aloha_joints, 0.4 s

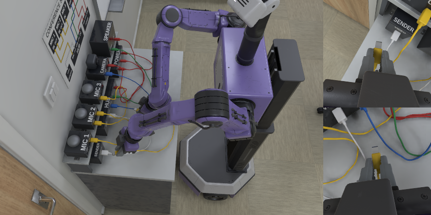R joints 109 -5 62 97 54 90 -82, 462 57 79, 46 -19 -87, -37 -93 1, 16. L joints 157 15 3 123 93 25 -101, 521 295 155, 47 16 -87, 32 -95 0, 16. Torso joints 722. Base. Camera 308 730 1271, 4 -50 -86, -100 -6 -1
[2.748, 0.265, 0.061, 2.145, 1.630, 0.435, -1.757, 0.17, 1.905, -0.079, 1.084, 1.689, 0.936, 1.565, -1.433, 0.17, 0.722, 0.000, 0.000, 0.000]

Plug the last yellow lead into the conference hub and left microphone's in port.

[2.649, 0.490, 0.132, 1.969, 1.728, 0.467, -2.311, 0.00, 1.788, -0.243, 1.079, 1.363, 0.952, 1.387, -1.720, 0.00, 0.722, 0.000, 0.000, 0.000]
